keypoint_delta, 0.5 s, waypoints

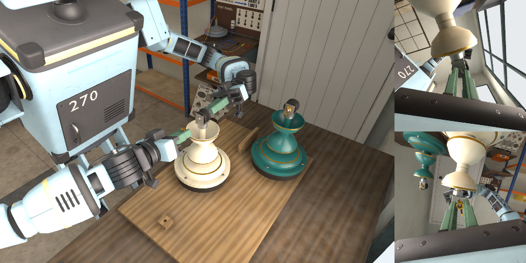R -41 468 544, 60 19 78, -77 41 49, 15. L 38 453 634, -62 0 -79, 69 -49 -54, 12. Base. Camera 1529, 0 65 76, 100 1 0

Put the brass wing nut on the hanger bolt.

R517511516494458507517440497 L500500500492506507508494494
